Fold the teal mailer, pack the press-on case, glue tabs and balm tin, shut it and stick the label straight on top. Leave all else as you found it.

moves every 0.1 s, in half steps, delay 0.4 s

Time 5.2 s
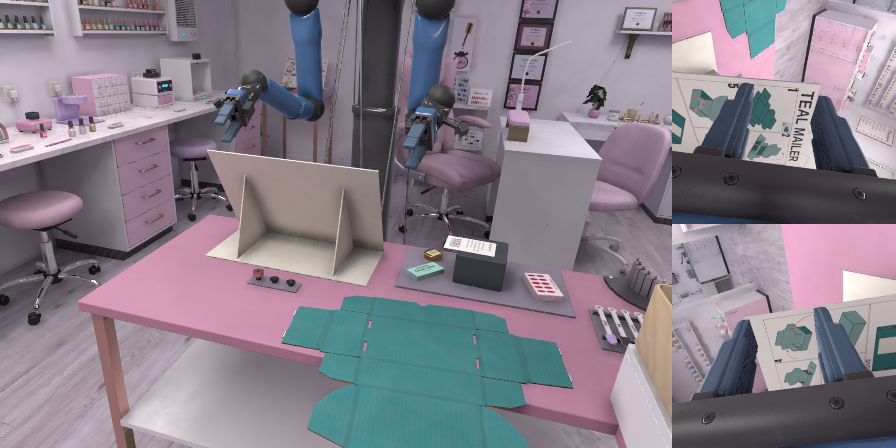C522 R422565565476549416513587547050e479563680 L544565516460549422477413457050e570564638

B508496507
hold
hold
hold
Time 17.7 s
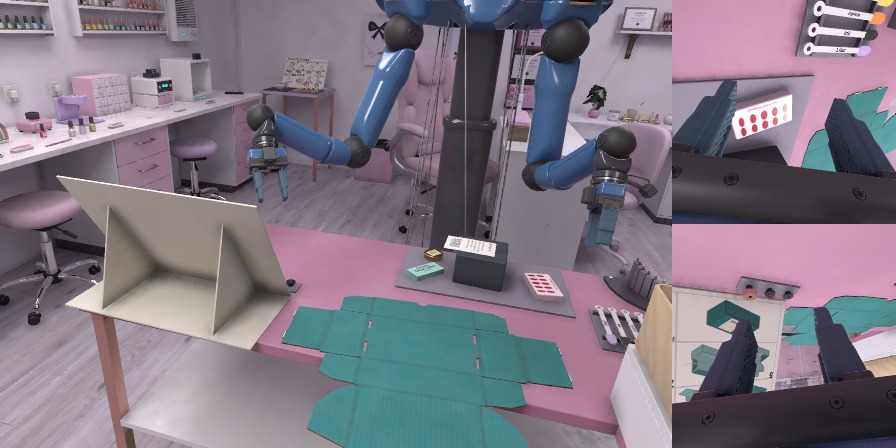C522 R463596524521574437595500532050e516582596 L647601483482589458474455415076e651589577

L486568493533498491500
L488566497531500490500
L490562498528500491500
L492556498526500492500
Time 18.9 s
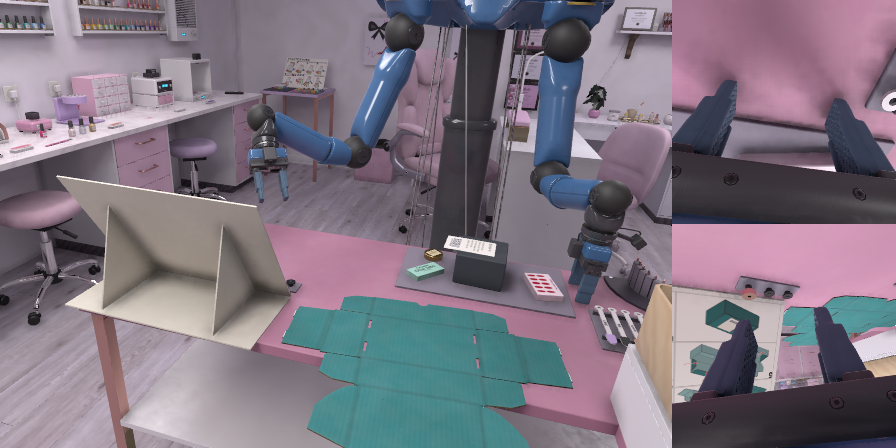C522 R463596524521574437595500532050e516582596 L642631481495600501472500404076e650586559

L500502500
L499498502
L492496503
L484498506
L480498506
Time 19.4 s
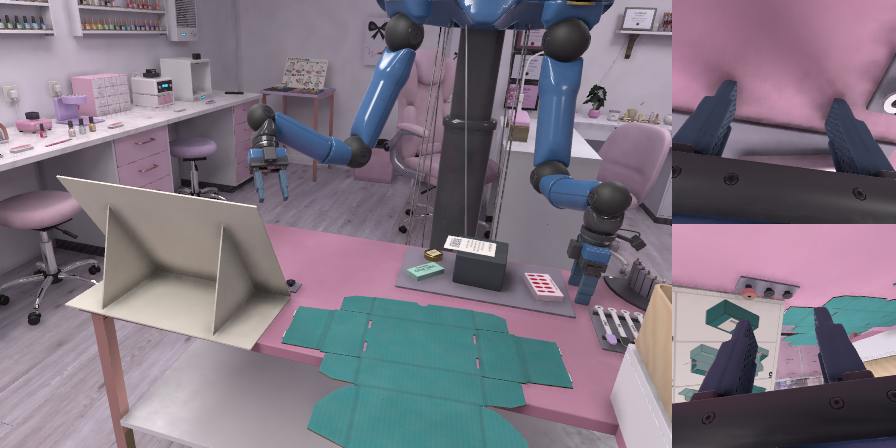C522 R463596524521574437595500532050e516582596 L642632481495600501472500404076e650586559

L477498507
L464500511
L451500514
L439498517
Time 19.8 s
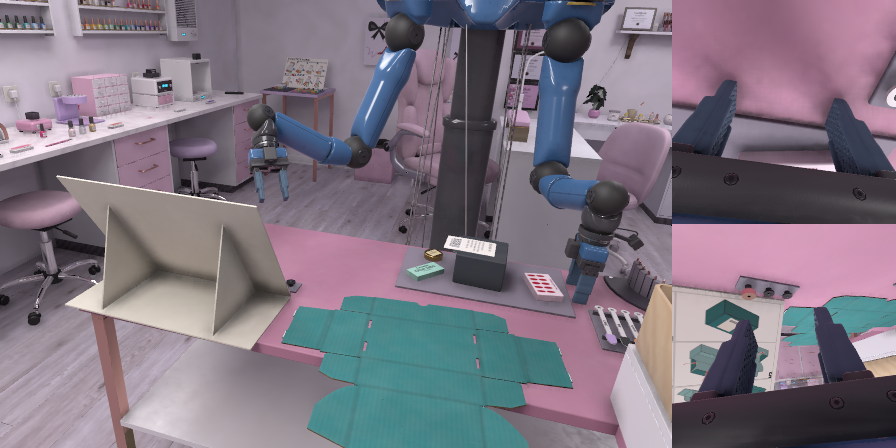C522 R463596524521574437595500532050e516582596 L641631482495600501472500404076e649586560

L430498522
L422498525
L415500526
L412500527
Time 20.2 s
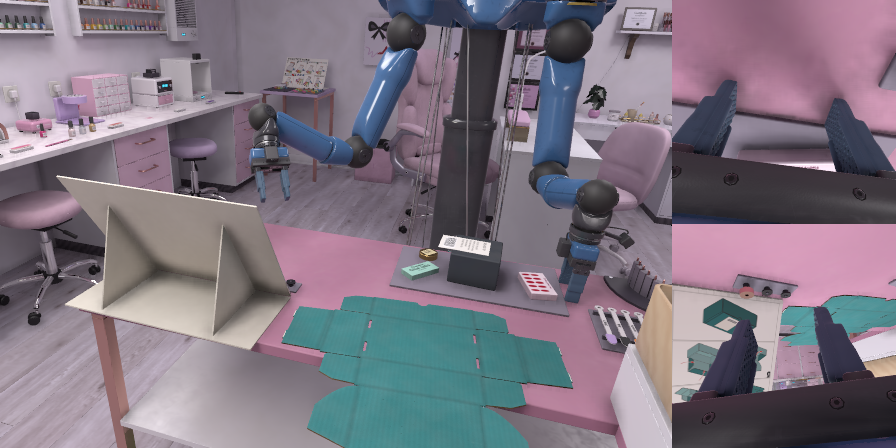C522 R464596523521575437595500532050e517582596 L636632483496600501472500404076e648586561

L412498527
L412498527
L410498526
L411498524502502505500
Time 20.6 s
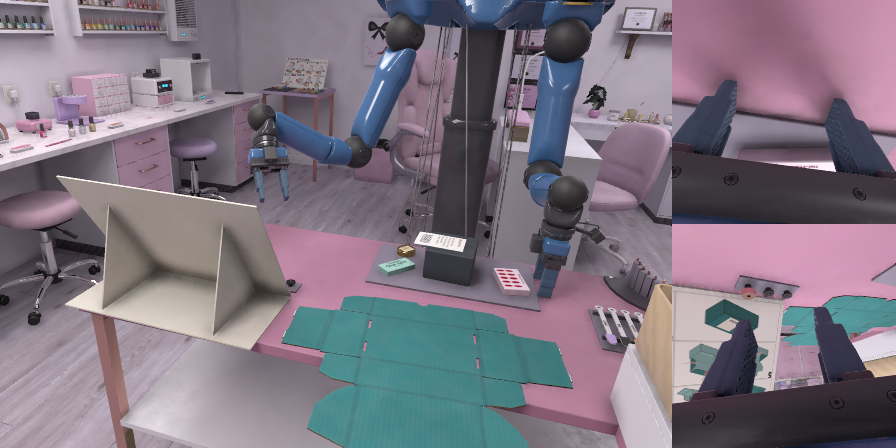C522 R463596524521574437595500532050e516582596 L621631488497600501473500404076e645587563

L411498524503504508500
L412498527503504508500
L410498526503502508500
L410500526502502510500
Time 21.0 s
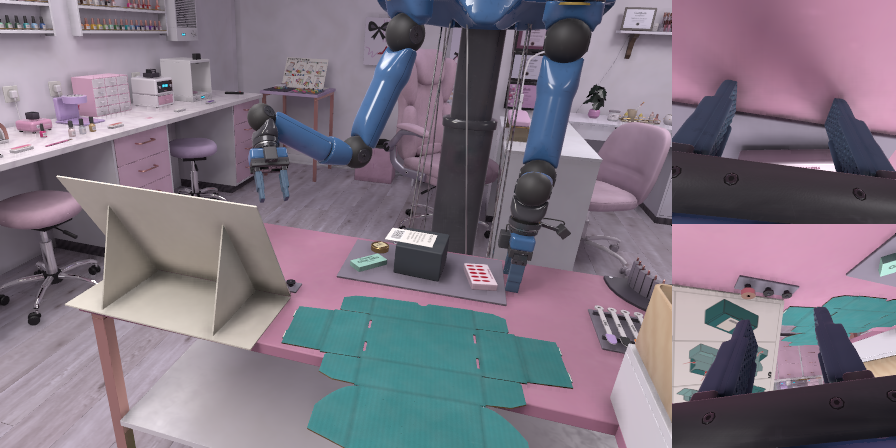C522 R464596524521574437595500532050e516582596 L605632493497600501473500404076e642586563

L410498526
L412500527503504508500
L412500527502504510500
L412500527502502510500
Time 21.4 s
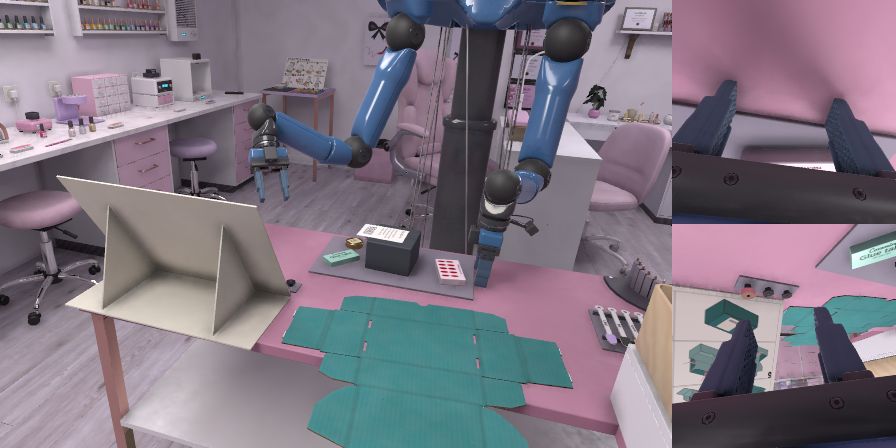C522 R464596524521574437595500532050e516582596 L588632498494600502473501404076e636585561

L413500525503502508500
L410500526503502508500
L410502526502502510500
L410502526502504510500
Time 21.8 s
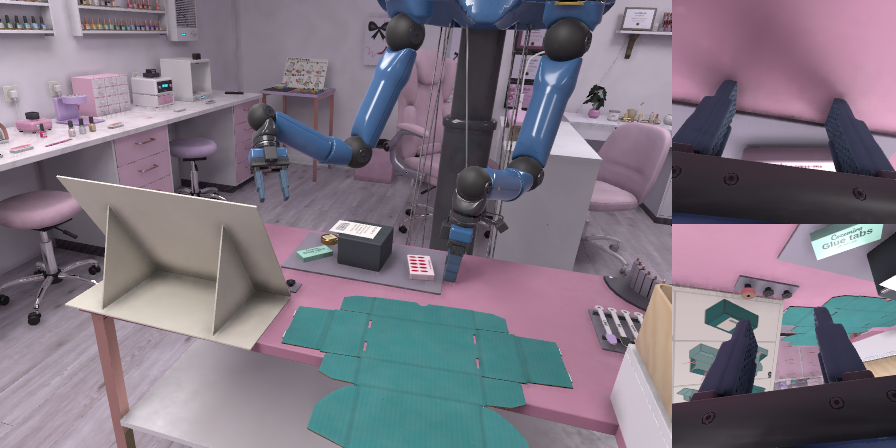C522 R464596524521574437595500532050e516582596 L571632503490600503472500404076e630584559

L412502527503504508500
L412502527503502508500
L411504529503502508500
L411504529503502508500
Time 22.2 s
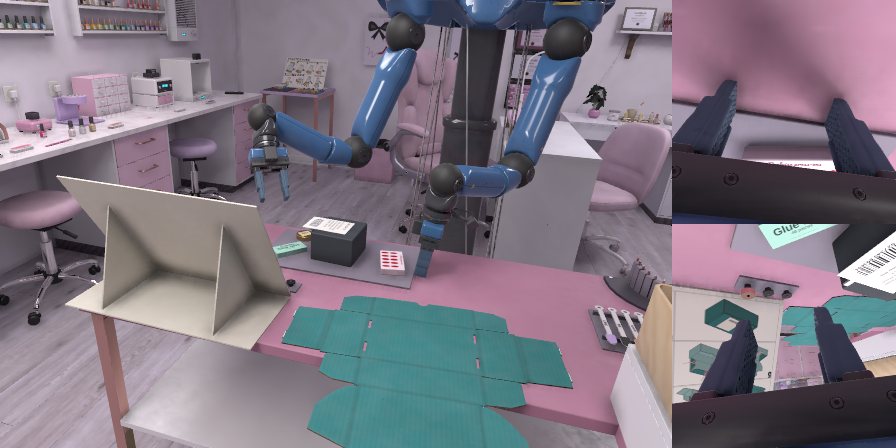C522 R464596524521574437595500532050e516582596 L554631508487599504473500404076e622581557

L414504528503502508500
L414504528503502508500
L414506528503502508500
L416506527503502508500
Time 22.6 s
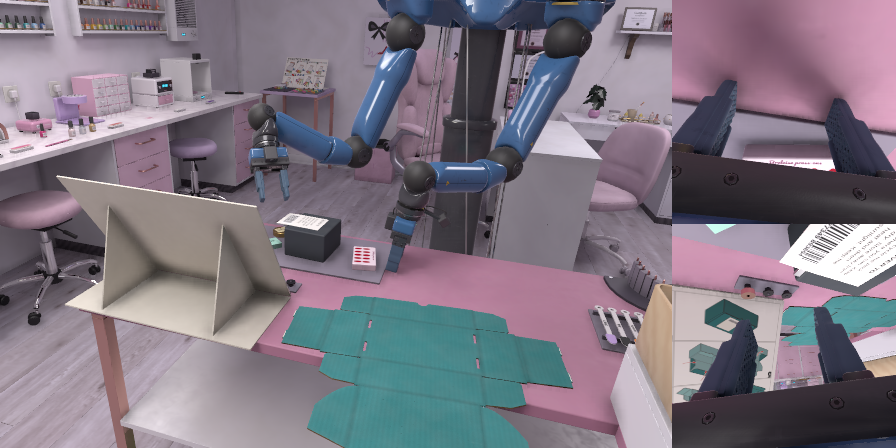C522 R464596524521574437595500532050e516582596 L538631512484599505472500404076e612576555

L422506525503502508500
L436508523502502505500
L447508519502502505500
L457510515
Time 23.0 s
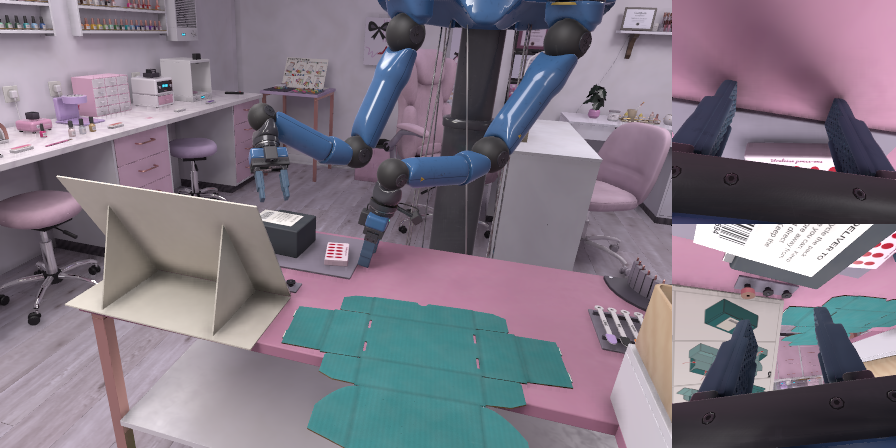C522 R464596524521574437595500532050e516582596 L521631518480598506472500404076e601569553

L465512512
L495504496501500498500
hold
hold
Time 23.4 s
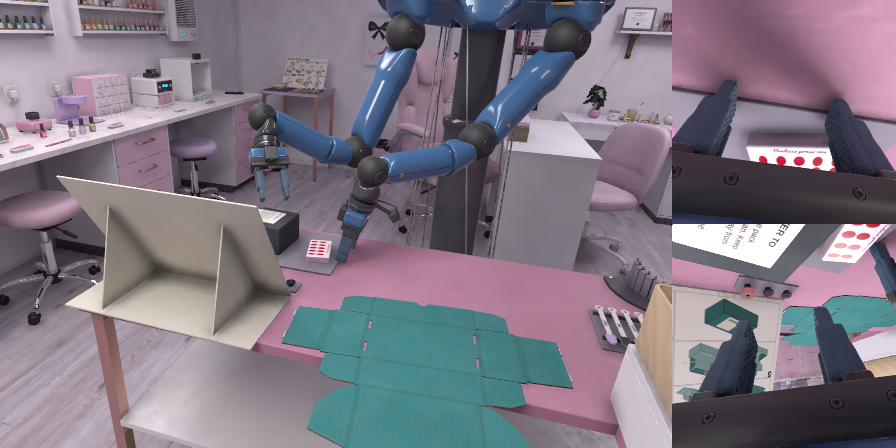C522 R464596524521574437595500532050e516582596 L508630521477597507471500404076e592560552

hold
hold
L507478494499496502500
L517452484496490503460
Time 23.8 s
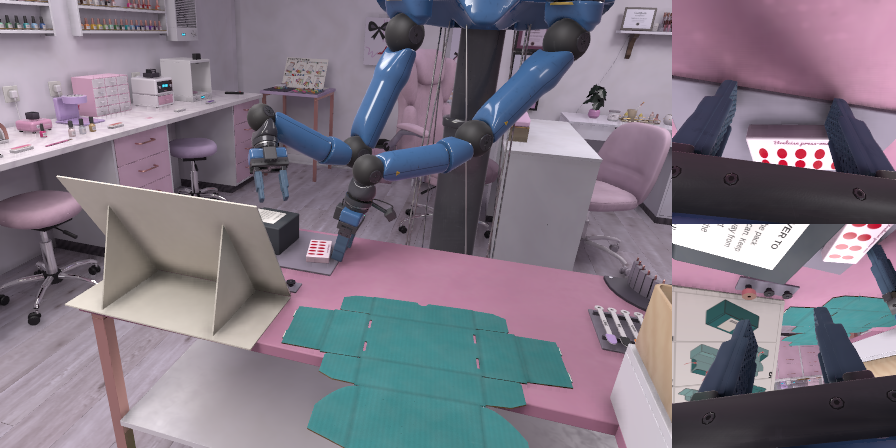C522 R463596524521574437595500532050e516582596 L506630521477597507471500404076e590559552

L538442463490476506460
L563446441486464511460
L582450426482454516500
L589452416480448515500
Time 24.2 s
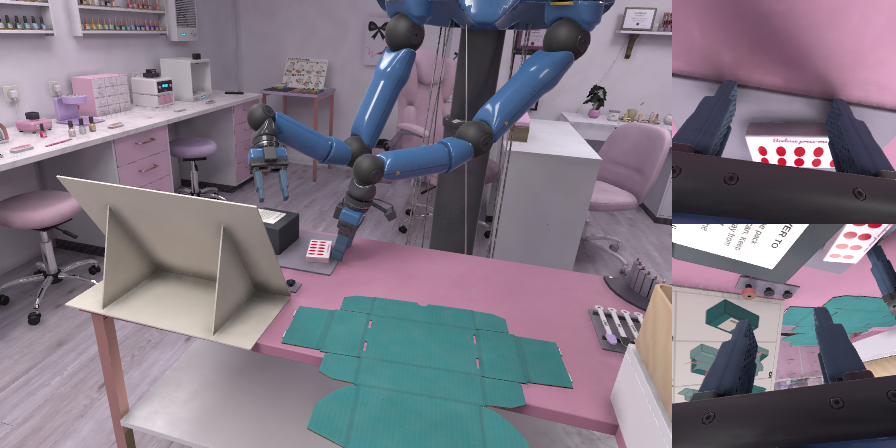C522 R463596524521574437595500532050e516582596 L507628521476597506472499404076e592560552

L590458412482446516460
R505500494500502500460 L589464411485448517460
R537500464498514499460 L590470408492454521464
R573498431497528501460 L594474405495458524500
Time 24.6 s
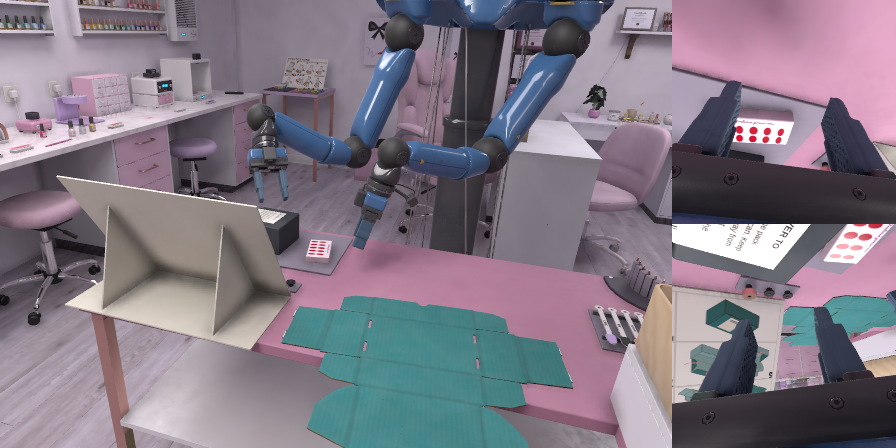C522 R463596524521574437595500532050e516582596 L519616509469594490497488401063e605572555

R591496415497534501500 L596478406497458525500
R594494414496534500460 L596480406499458526500
R590496414494534499500 L591480406499460526500
R581498412494534499500 L586480408499462526500
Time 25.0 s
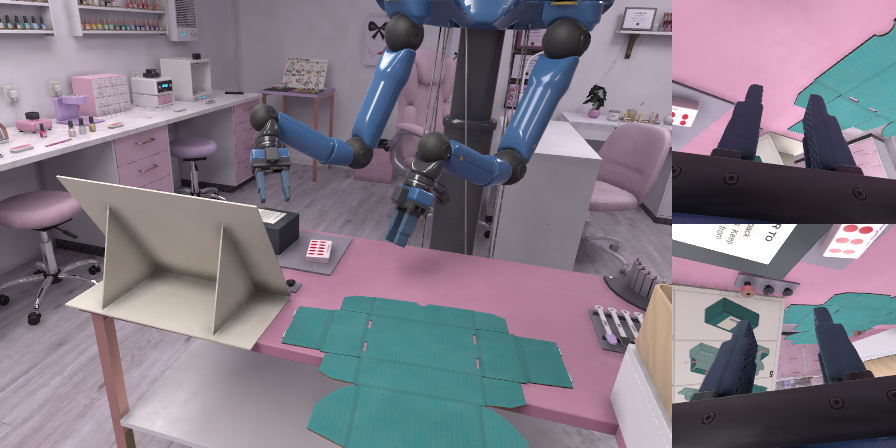C522 R466596520519574435596500528050e519583596 L538608490464588468536481409031e619579556

R565500405494530499500 L579480404499464521500
R552502396496528500500 L568480399497468516500
R536502387496524500500 L553482392495474511500
R524502379496522500500 L540482388495480506500
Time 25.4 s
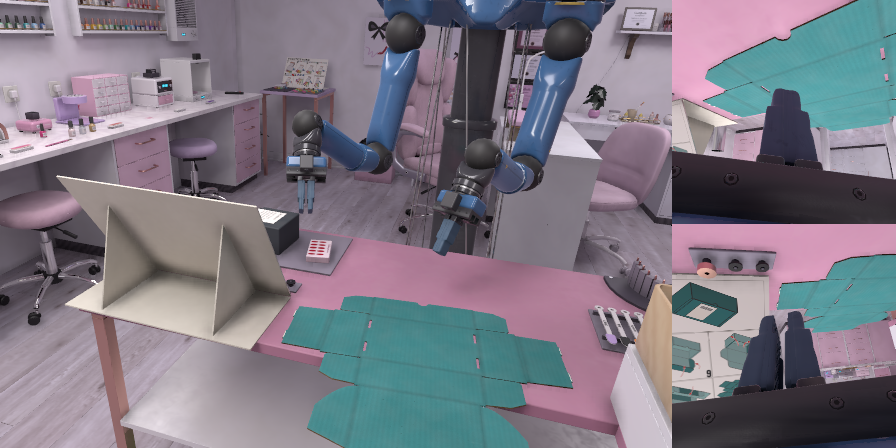C522 R486595501501572431600501502010e534586596 L559603469460580455566491425000e629582555

R514502378497520501500 L533480385494482504500
R507500379497516501500 L530480386492484503500
R496494383497512501500 L532478387493484501500
R487488388497510501500 L532478387495482502500
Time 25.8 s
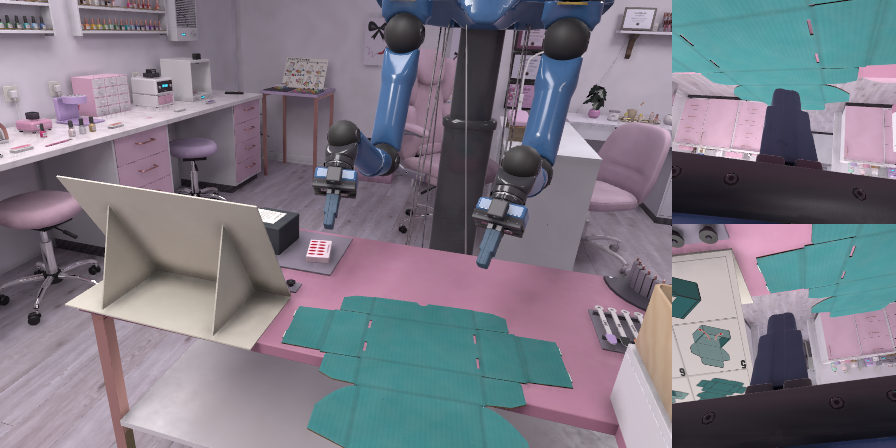C522 R498595479486570430598500481000e536585587 L574599447461573444582500443000e632580547

R482484389497506501500 L530478386494484504500
R478482392 L527480396495486502500
R478484406500502500500 L517486437496490500500
R480486420 L503494479
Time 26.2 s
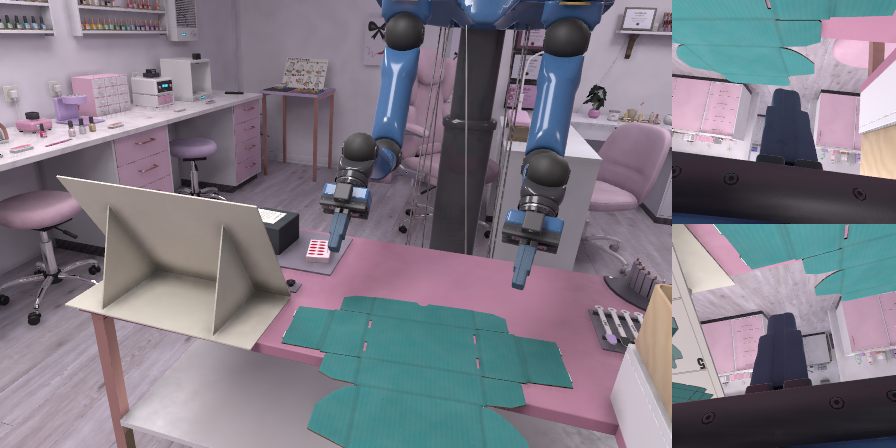C522 R500596452477568431595500468000e535576567 L581595421467570436589500454000e630570531

R483486434497502501500
R489488464
R494496490 L498498504
hold
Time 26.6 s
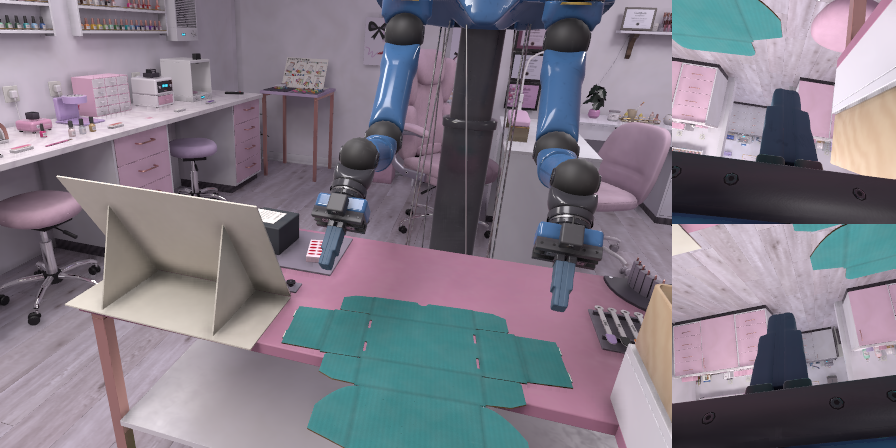C522 R496593429474568431594500465000e531559547 L587591400473567431593501464000e629557517

hold
hold
R498506499e499504497 L500508500e500508500
R500518500e499516497 L500520500e500520500
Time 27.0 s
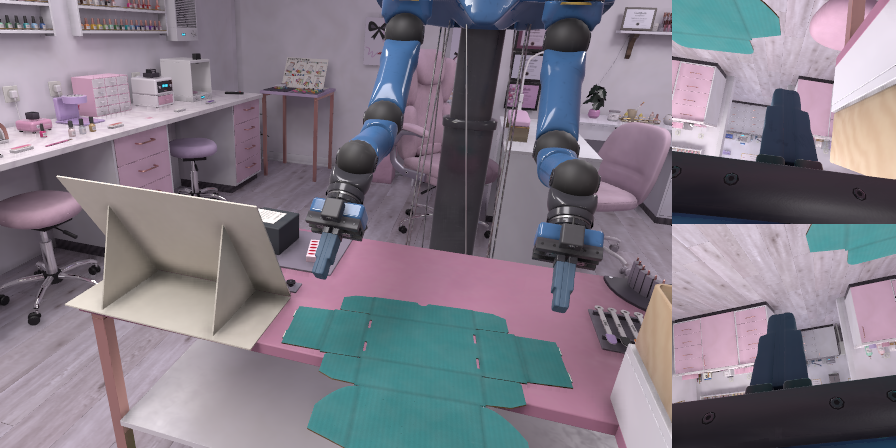C522 R494591420474567430593500465000e529547538 L587591400473566430593500464000e628557516

R499534502e500532500 L500534500e500534500
R499546502e500540500 L500544500e500540500
R500552500e501538498 L500552500e500542500
R500546500e501536498 L499546502e500540500
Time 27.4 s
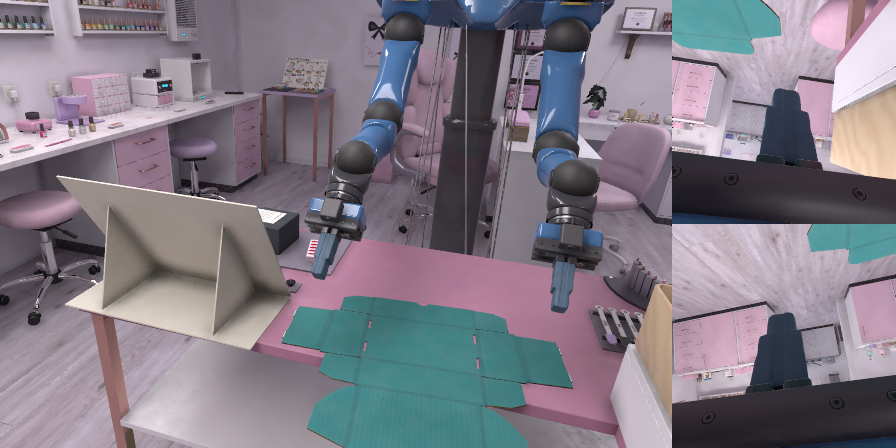C522 R494591419474567430593500465000e529547538 L586592400473566430593500464000e628558516

R502536501e500538500 L499536502e500540500
R501534503e500538500 L500532500e500540500
R500536500e500538500 L502534501e500538500
R500538500e501538498 L502540501e500540500
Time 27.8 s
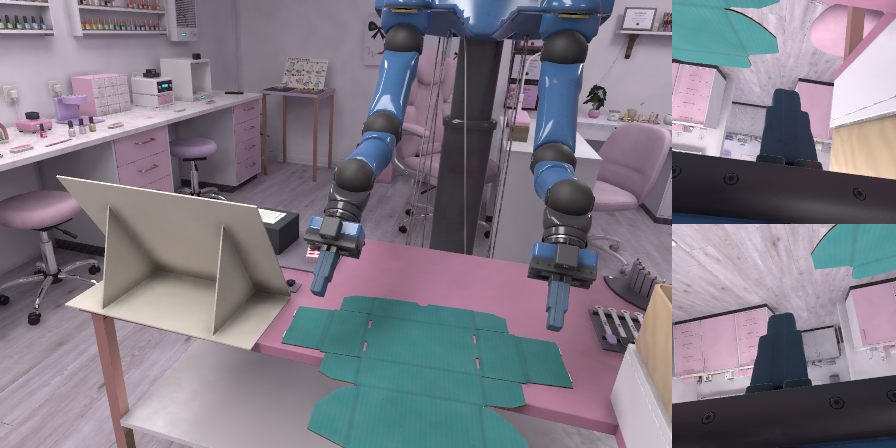C522 R493601419474567430593500464000e529555538 L586602400473567430593500464000e628566517

R500536500e500540500 L500540500e500540500
R500538500e500540500 L500538500e500540500
R499538502e500540500 L499536502e500540500
R499534502e500538500 L499534502e500540500
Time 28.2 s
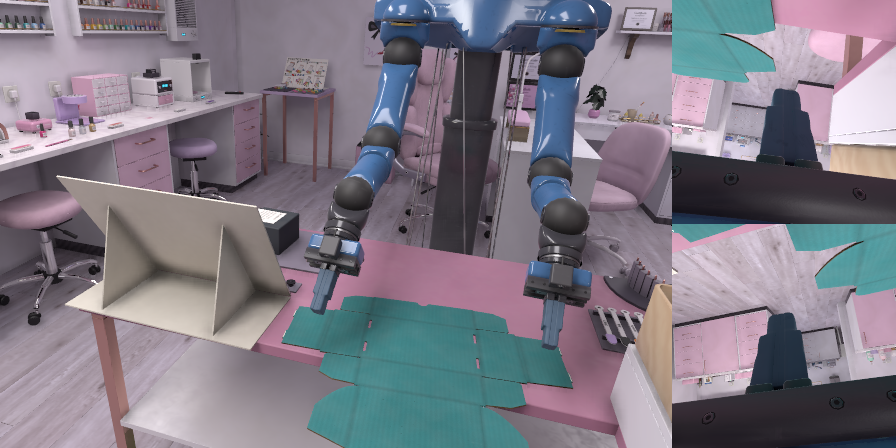C522 R494610420474567430594500465000e529563538 L586610400473566430593500464000e628574517

R500524500e500538500 L500524500e500538500
R502510501e500522500 L500510500e500524500
hold
hold
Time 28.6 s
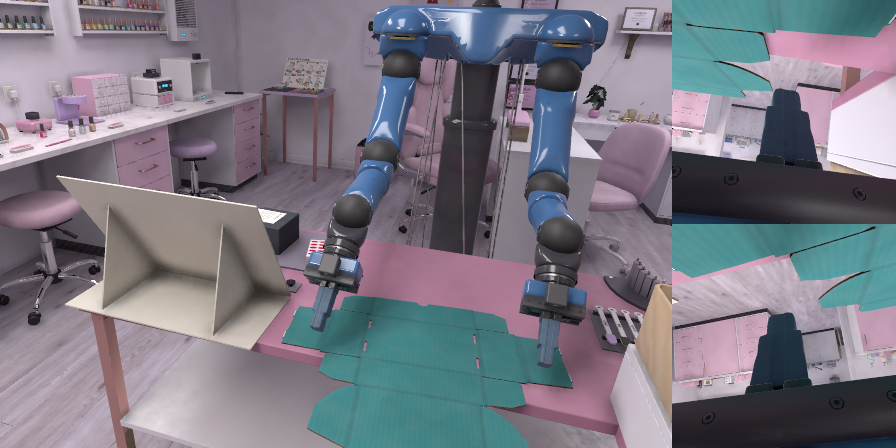C522 R493618419474567430593500465000e529572538 L586619400473567430593500464000e628583517

hold
hold
R492524503500492500500 L499522502500490500500
R488544507500484500500 L498540504502482501500
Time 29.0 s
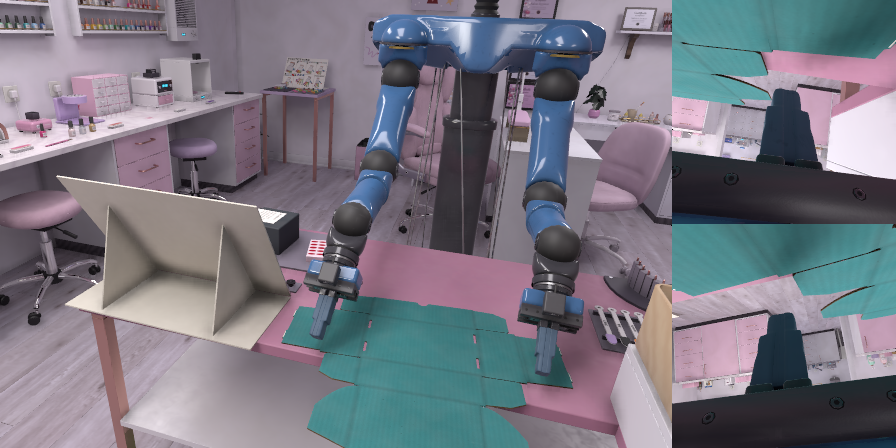C522 R494622419474567430593500465000e529577538 L586622400473566430593500464000e628588517

R489538508500488500500 L498534504503486499500
R496518503 L499516502
R500510500 L502510501
R502508501 L502510501
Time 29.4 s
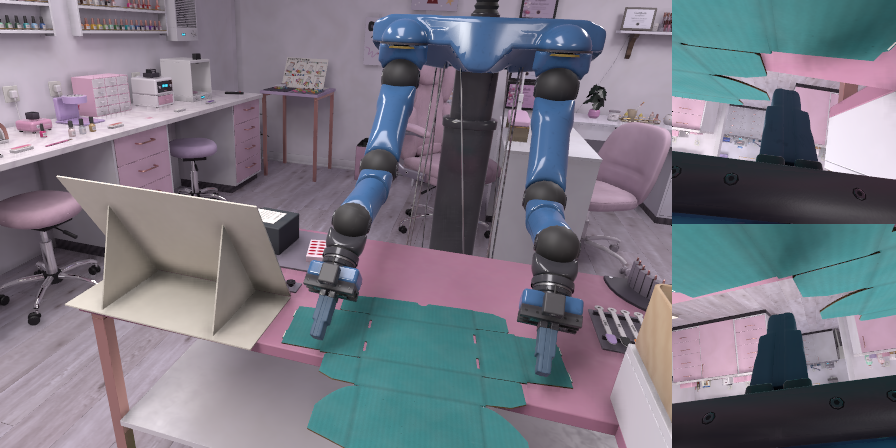C522 R493623420475567430594500467000e528577538 L587624400475566430594500467000e628588517

hold
L500506500500500500500
hold
hold
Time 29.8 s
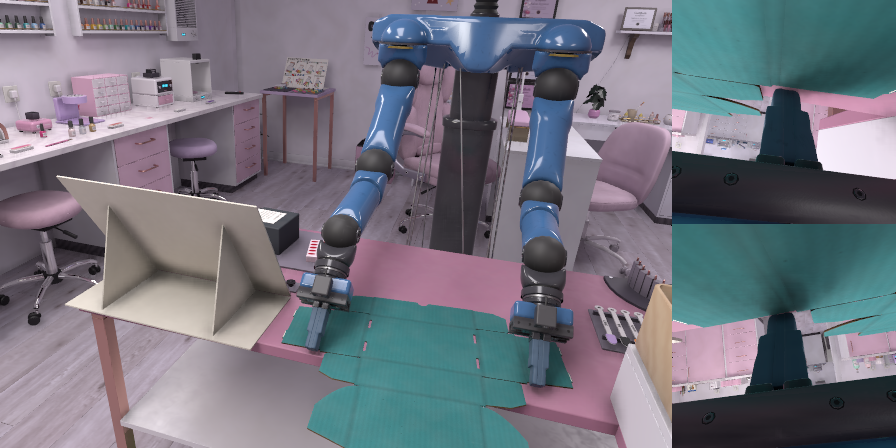C522 R492629420479567429596500472000e526577538 L586629401480567429596500473000e626588517

R505508504 L500508509
R506510510503500499500 L501510516
R509512518 L503512521
R515512525 L507512523
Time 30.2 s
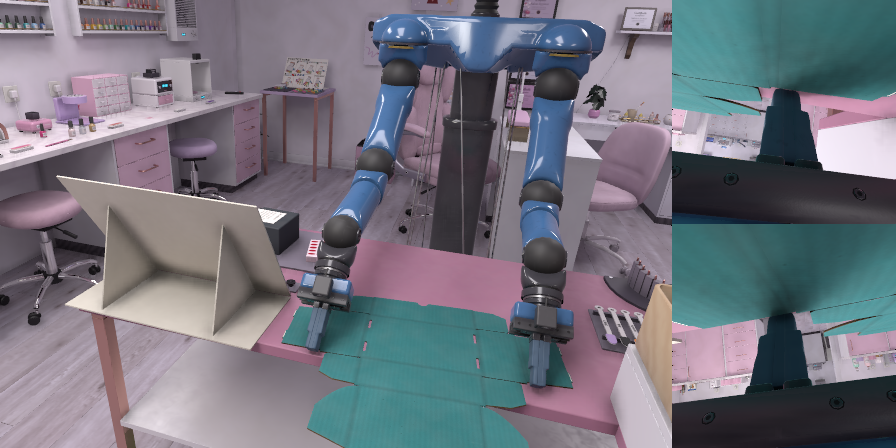C522 R492629421479566428596500472000e526577538 L586629401480567428596500473000e627588517

R521512534 L514512527
R526512539 L520512527
R528514544 L524512529
R530514548 L526512530
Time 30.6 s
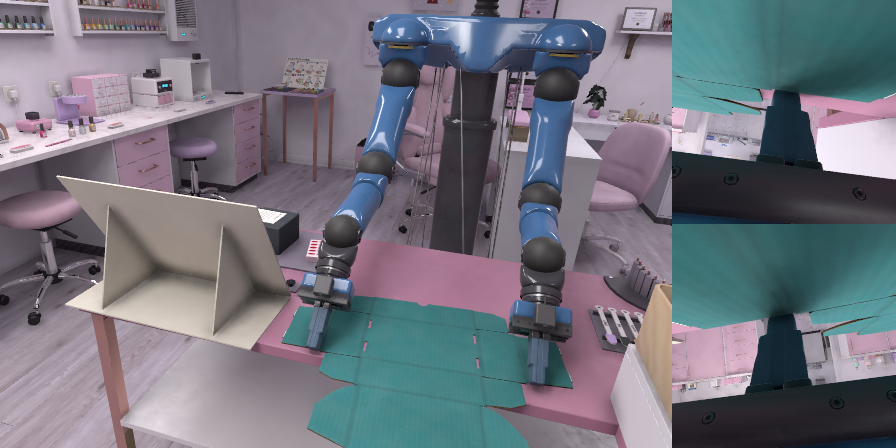C522 R492629421479566428596500472000e527580540 L586629402479566428596500473000e627590519

R531514550 L527512531
R533514551 L528512533
R533514551 L528512533
R533514551 L528512533
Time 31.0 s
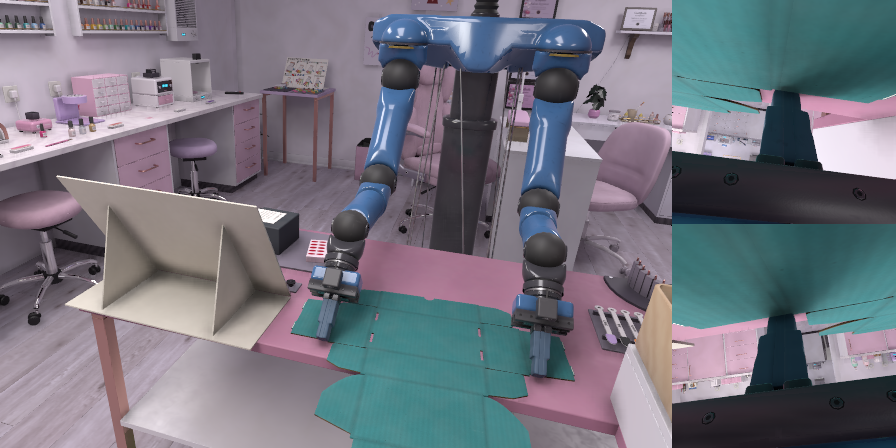C522 R497629429479566428596500472000e530591549 L590629408479566428596500473000e630596525

R531516550511500496500 L525514536508500497500
R527516550516498494500 L523514540513500495500
R523516553523498493500 L520514547519500493500
R520516556526500492500 L519514553523500493500
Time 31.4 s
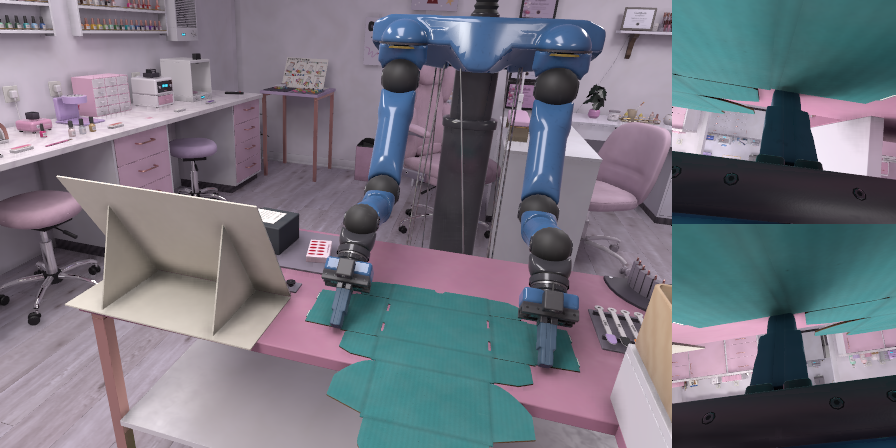C522 R503629440478565427596500472000e535601559 L595629415479566428596500473000e634602531

R518514555526500492500 L518514555525500494500
R519514558525500494500 L519514558523500493500
R520514560523500493500 L518514560523500493500
R518514564526500492500 L517514561523500493500
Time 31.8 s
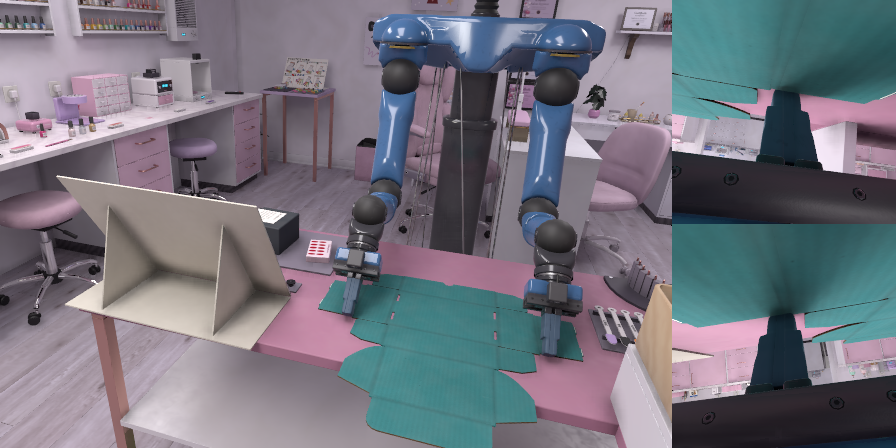C522 R509629451480571432596500472000e537606566 L600629423481571432596500473000e636606536

R518514564523500493500 L517514561520502494500
R517514561518500495500 L519514562515502496500
R517514561 L519514562511500496500
R519512562 L519512562
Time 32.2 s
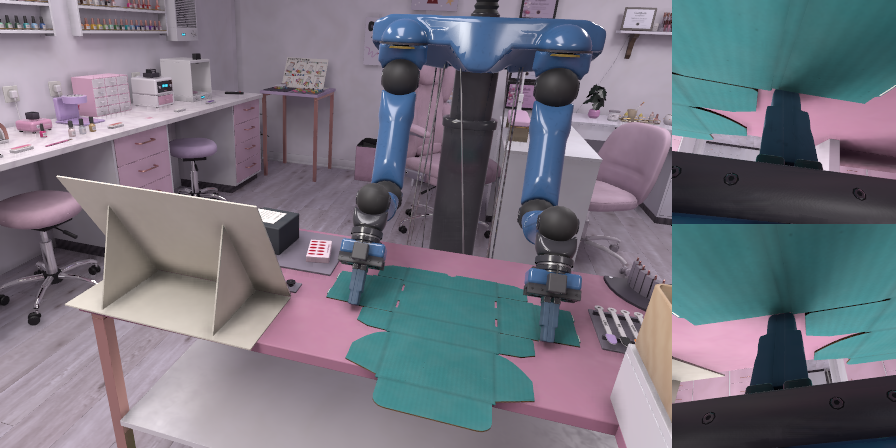C522 R512630460483580442596500472000e538608568 L603630432484580443596500473000e637607538

R520512565 L518512564
R517512561 L517512561
R515512552 L515512552
R513512542 L512512539
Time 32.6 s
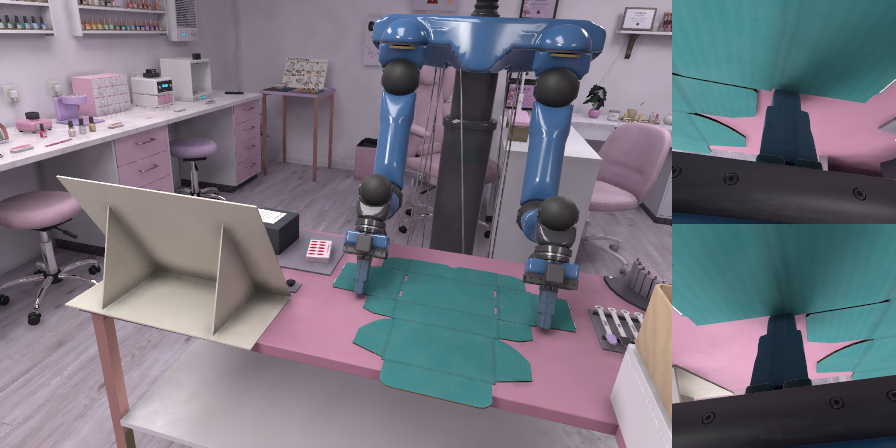C522 R516630473486586452596500473000e539610573 L607630445486586451596500473000e639610544

R509512524 L509512524
hold
hold
L503512508
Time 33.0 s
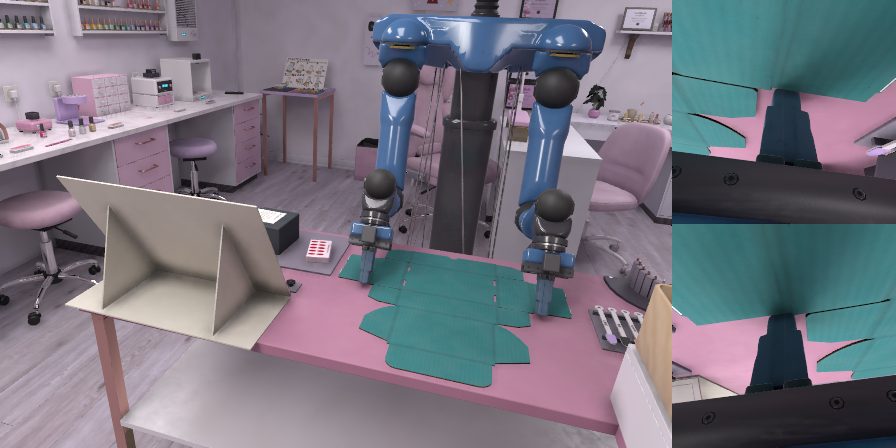C522 R519630484486586452596500472000e542614583 L611630456486586452596500473000e641614553

R503506508 L503506508
R503494508e501484503 L503494508e501484503
R502478505e501466503 L502478505e501466503
R500458500e500456500 L499458502e500456500
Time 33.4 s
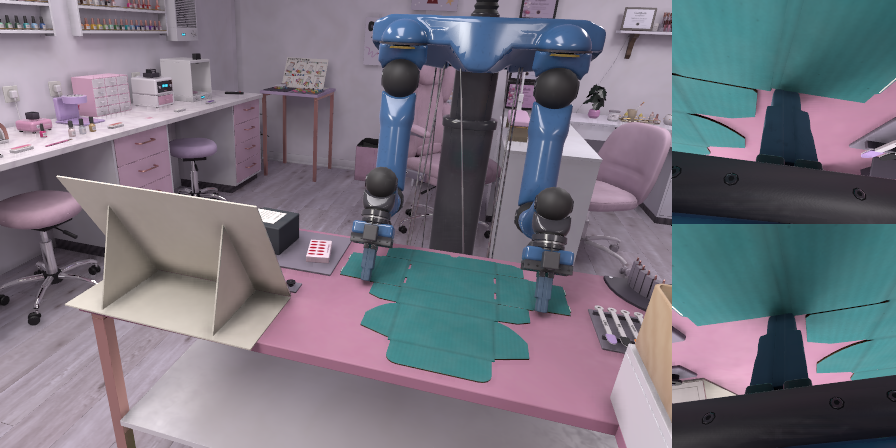C522 R520630486486587452596500472000e542615585 L611630458486586452596500473000e642615555

R499448502e500456496 L499448502e500456496
R500446500e498456495 L500446500e498456495
R500456500e501458498 L501456498e499458497
R500460500e500460500 L500460500e500458500
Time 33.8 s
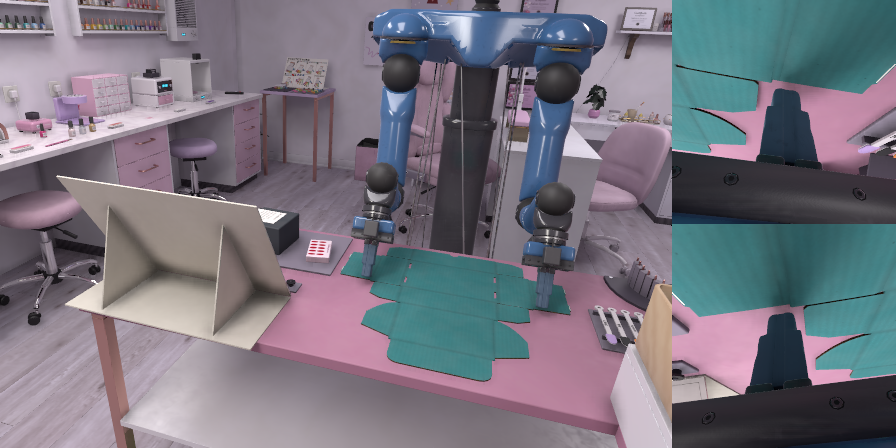C522 R520627487487588454596500472000e542612585 L612627459487588453596500473000e642611555

R500460500e500460500 L500460500e500460500
R500460500e500460500 L500460500e500460500
R501462503e501460503 L500462500e502460501
R502460501e501460503 L500460500e502460501
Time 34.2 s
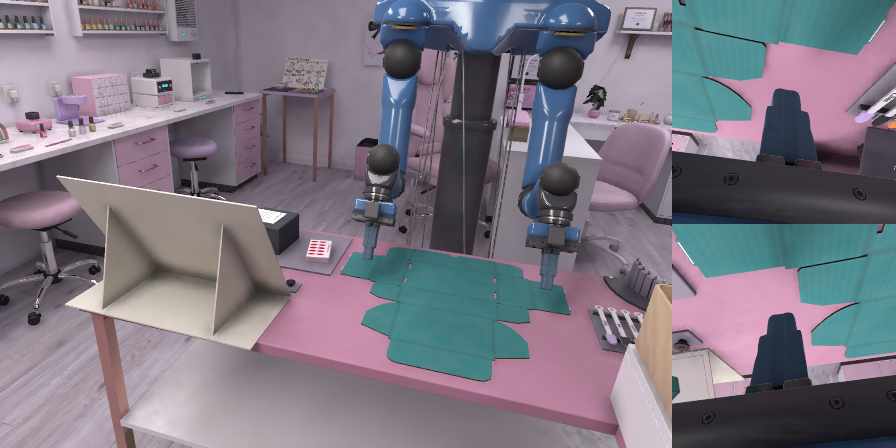C522 R520616487487588454596500472000e542602584 L612616459487588453596500473000e642602554

R500460500e500460500 L501460503e502460501
R500460500e500460500 L502460501e500460500
R500462500e500460500 L500462500e500460500
R500462500e500460500 L500462500e500460500
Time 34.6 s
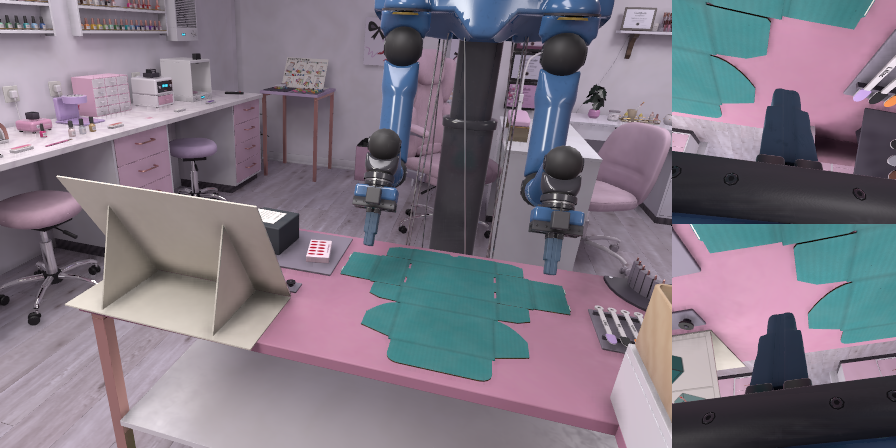C522 R520607487487588454596500472000e542593584 L612607459487588453596500473000e642593554

R500462500e499460502 L499462502e500460500
R499468502e500460504 L500466500e501460503
R499478502e502468505 L500478500e502468505
hold
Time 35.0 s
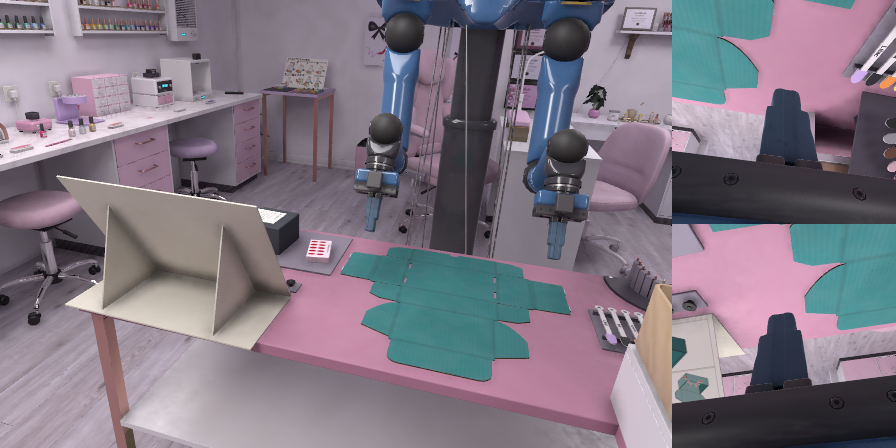C522 R520598487487588454596500472000e542584584 L612598459487588453596500473000e642584554

hold
hold
hold
hold
